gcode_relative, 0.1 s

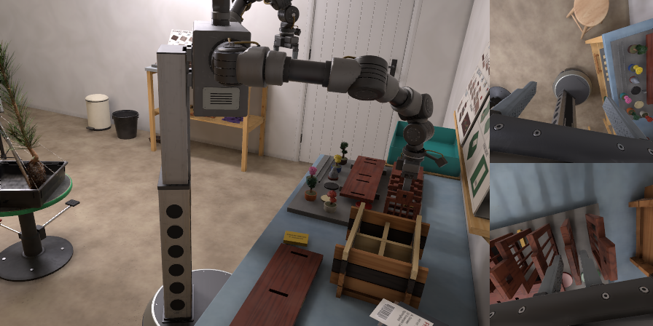R 646 -330 135, 0 0 -100, -51 -86 0, 28. L 359 360 423, 0 0 -100, 50 -87 0, 110. Base. Camera -35 -1434 732, 12 91 -40, 99 -11 4

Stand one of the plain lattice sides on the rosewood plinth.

T1 G91 G1 X-0.2 Y-0.1 Z-1.0
